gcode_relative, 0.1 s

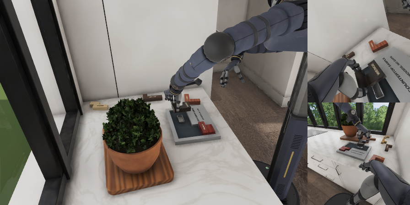R 237 -73 1003, -33 49 -81, 83 56 -1, 96, tips 15 -12 123, 21 106 124, 4 106 125, -13 107 122, -28 104 102. L 514 199 981, 1 -1 -100, -49 87 -1, 54, tips 15 -11 124, 24 -80 125, 7 -80 125, -10 -42 56, -22 -42 51. Base. Camera 265 1193 1649, 30 -79 -53, -95 -31 -6

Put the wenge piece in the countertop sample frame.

T2 G91 G1 X-15.5 Y23.6 Z-0.1 A0.2 B0.0 C-0.6 S39.6
